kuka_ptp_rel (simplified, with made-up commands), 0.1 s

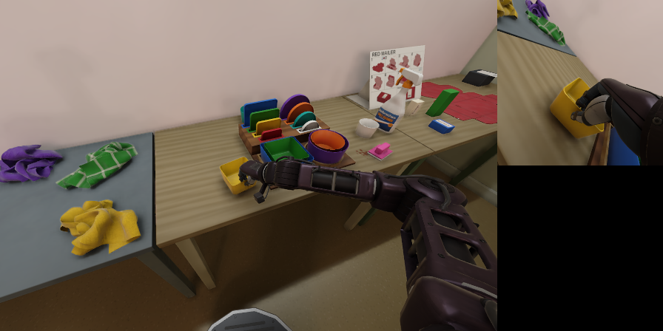R joints 69 46 -85 115 35 -45 49, 516 -41 57, 22 17 -96, 77 57 28, 0, tips 13 34 105, 18 47 106, 3 45 105, -11 42 103, -23 44 92. Torso joints 576. Base. Head -6 45. Camera 132 -11 519, 70 -7 -71, -11 -99 0

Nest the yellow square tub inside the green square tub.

SET_thumb({thumb_x 0.2, thumb_y 2.3, thumb_z -1.5})
SET_index({index_x 0.0, index_y -1.6, index_z -0.9})
SET_middle({middle_x 0.5, middle_y -1.2, middle_z -0.6})
SET_ring({ring_x 0.4, ring_y -1.1, ring_z -0.8})
